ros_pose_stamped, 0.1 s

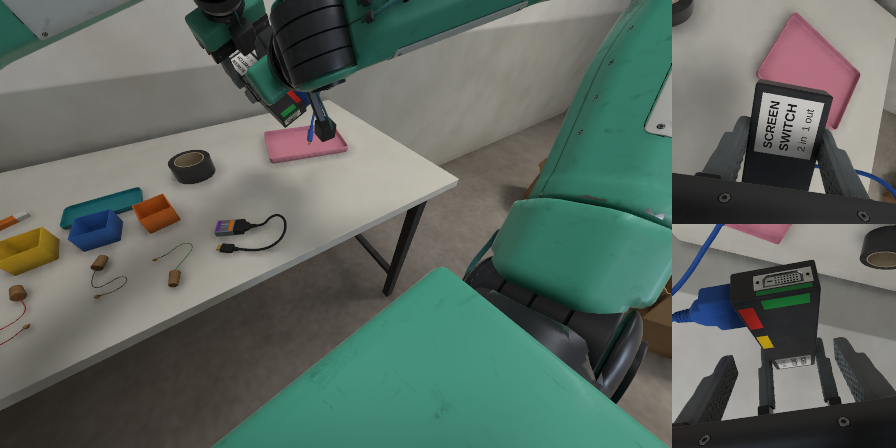R 558 -232 297, 92 -13 -38, -2 93 -38, 84. L 647 -226 295, 50 -31 -81, 3 -93 37, 55. Camera 119 -49 421, 55 -40 -73, -59 -81 0
right_pose: {position: {x: 0.5575, y: -0.2324, z: 0.2971}, orientation: {x: -0.115, y: 0.822, z: -0.155, w: 0.536}}
right_gripper: {position: 0.0839}
left_pose: {position: {x: 0.6472, y: -0.2264, z: 0.2947}, orientation: {x: 0.950, y: 0.063, z: 0.250, w: 0.179}}
left_gripper: {position: 0.0555}

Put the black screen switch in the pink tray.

right_pose: {position: {x: 0.5744, y: -0.2349, z: 0.2808}, orientation: {x: -0.115, y: 0.822, z: -0.155, w: 0.535}}
left_pose: {position: {x: 0.6472, y: -0.2266, z: 0.2950}, orientation: {x: 0.950, y: 0.063, z: 0.248, w: 0.180}}
left_gripper: {position: 0.0456}
